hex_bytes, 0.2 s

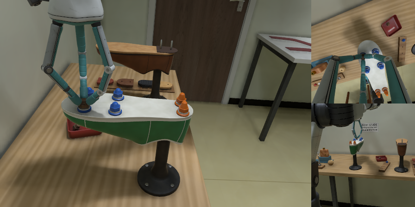R -116 236 394, 0 100 0, 73 0 68, 9, tips 0 -11 198, 9 5 199, -10 6 199. Camera 477, 5 51 86, 100 -9 0

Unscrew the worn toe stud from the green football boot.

80380B80080B8062DEFFF800800800800800800800800800
